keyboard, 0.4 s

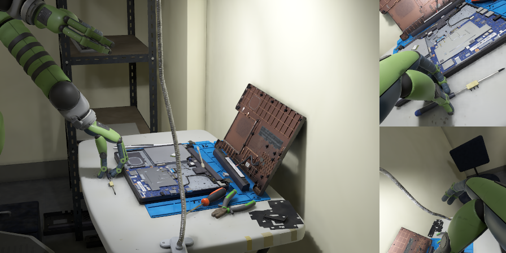R -201 182 1187, 83 47 29, 30 7 -95, 118, tips 15 -28 141, 23 110 144, 6 110 144. L -234 581 1342, -3 100 -1, -95 -3 -30, 19, tips 15 -23 147, 23 -58 144, 6 -57 143. Camera 597, 0 31 95, 100 0 0

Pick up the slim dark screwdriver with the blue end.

L> d1 f1 x5 thumb 0 -4 0 index 0 5 0 middle 0 6 0
